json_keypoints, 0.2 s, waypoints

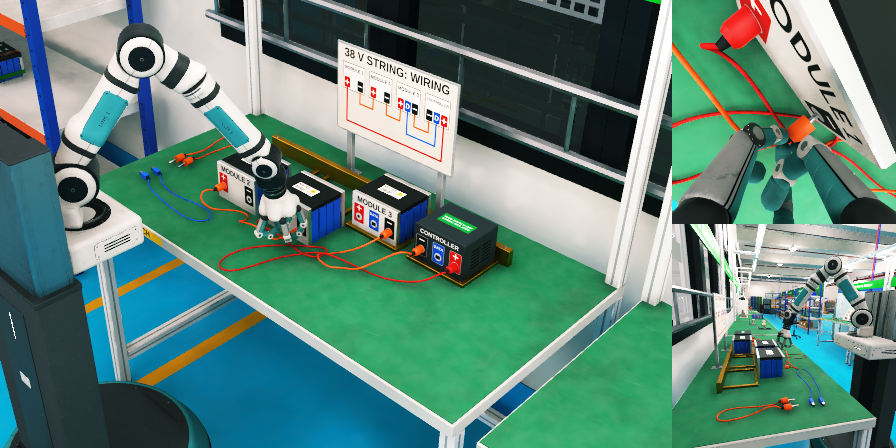R 502 -251 51, 25 1 -97, 1 -100 0, 8, tips 0 -5 144, -17 8 92, 6 17 144, -8 9 143, -26 -8 108. Base. Camera -842 -1760 1394, 60 59 -54, 71 -71 1
{"arm": {"points": [471.6, -251.5, 167.0, 501.5, -237.0, 50.9, 501.8, -264.8, 50.8], "thumb": [0.0, -5.1, 144.0], "index": [-17.5, 8.1, 92.3], "middle": [6.5, 17.1, 144.1], "ring": [-8.1, 9.4, 142.8], "little": [-25.6, -8.1, 108.4]}, "base": [0.0, 0.0, 0.000]}

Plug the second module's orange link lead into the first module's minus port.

{"arm": {"points": [483.6, -252.2, 167.7, 514.0, -241.5, 51.7, 514.3, -262.1, 51.7], "thumb": [0.0, 6.2, 135.7], "index": [-17.8, 8.2, 92.0], "middle": [6.8, 7.7, 140.0], "ring": [-3.5, 3.9, 138.6], "little": [-26.3, -8.1, 108.7]}}
